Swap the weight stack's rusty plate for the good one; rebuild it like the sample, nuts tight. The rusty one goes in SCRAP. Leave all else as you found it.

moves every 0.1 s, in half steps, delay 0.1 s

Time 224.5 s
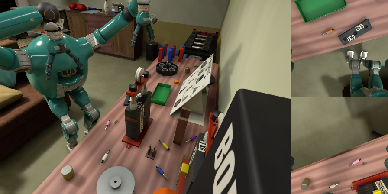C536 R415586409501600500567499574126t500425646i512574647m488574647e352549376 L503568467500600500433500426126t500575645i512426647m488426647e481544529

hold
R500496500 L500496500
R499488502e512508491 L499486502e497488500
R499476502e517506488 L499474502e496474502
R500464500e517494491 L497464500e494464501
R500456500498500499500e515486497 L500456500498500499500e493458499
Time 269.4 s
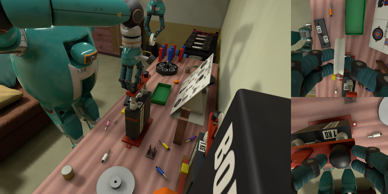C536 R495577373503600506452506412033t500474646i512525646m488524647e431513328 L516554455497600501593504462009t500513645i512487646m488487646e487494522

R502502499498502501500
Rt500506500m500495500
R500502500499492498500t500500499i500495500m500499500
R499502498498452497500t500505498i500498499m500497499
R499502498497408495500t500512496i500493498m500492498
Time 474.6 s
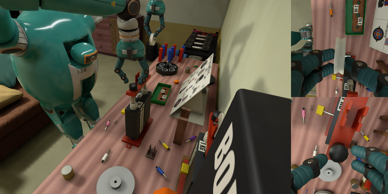C536 R495572373507600507599493511033t500474646i512524647m488524647e428506330 L516554455496600502592504462009t500513645i512487646m488487646e491501523

R502498499496388493500
R500504500496388493500e507520492
R500502500496388493500
R500500500496388493500
R503498501496388493500e507518496
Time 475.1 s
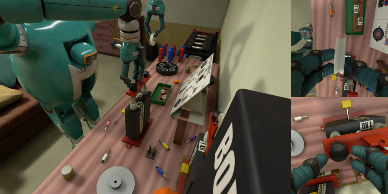C536 R495573372505599509540490591033t500474646i512524647m488524647e429512327 L516554455496600502592504462009t500513645i512487646m488487646e491501523

R503500501496388493500
R501500502496388493500e509516500
R501500502496388493500
R501500502496388493500e509514500
R500510500496388493500
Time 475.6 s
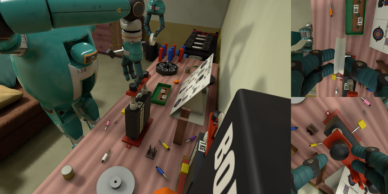C536 R495572373502600509440494580033t500474646i512524647m488524647e432517326 L516554455496600502592504462009t500513645i512487646m488487646e491501523

R501518502498388492500e508522498
R501520502496388493500e506520499
R498520501496396493500e506518499
R498516501498434497500
hold
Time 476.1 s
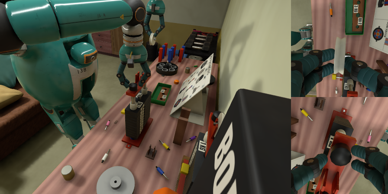C536 R495576373501600507400501491033t500474646i512524647m488524647e434522326 L515554455496600502592504462009t500513645i512487646m488487646e491501523

hold
hold
R500502500t500505499i500496500m500496500
R499504498t500506499i500495500m500495500
Rt500506500m500495500
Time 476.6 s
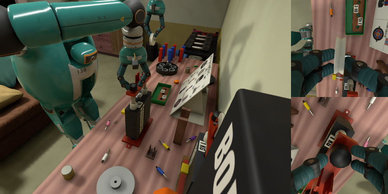C536 R495577373501600507402502480029t500477646i512523647m488523647e434523326 L515554455496600502592504462009t500513645i512487646m488487646e491501523

R500500500502508499500t500499500i500499500m500495500
R502500499502548503500t500504499i500497499m500498499
R501502497504592507500t500510496i500493497m500493497
R501502497504612507500t500516494i500489496m500489496e493484499
R499500498504616507500t500516494i500488496m500488496
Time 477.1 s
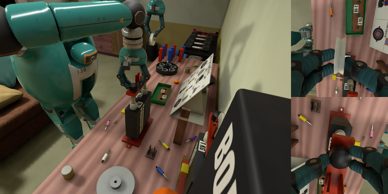C536 R495577372501600509403499526024t500479645i512520646m488520646e433523325 L516554455496600502592504462009t500513645i512487646m488487646e491501523

R497500499505616509500m500488496e492482502
R498500501505616509500
R498500501505616509500
R498500501505618509500e492480502
R498500501505618509500
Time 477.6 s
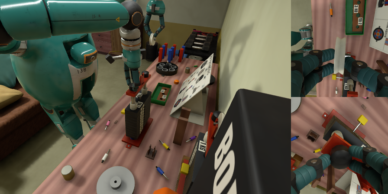C536 R495577372504599510478491597023t500480645i512520646m488520646e431519325 L515554455496600502592504462009t500513645i512487646m488487646e491501523

R499500503505616509500
R501500502505616509500e494478506
R501500502505618509500
R501498502504618507500e493476508
R503498501506618506500
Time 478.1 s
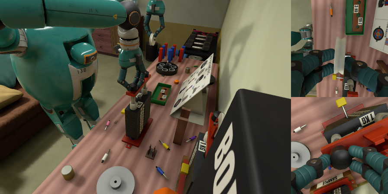C536 R494578372505599509576490564023t500480644i512520646m488520646e429513327 L515554455496600502592504462009t500513645i512487646m488487646e491501523

R503500501506618506500e497478511
R503500501504616507500
R504498500504616507500e500474516
R503498498506618506500
R503500498506618506500e501476518
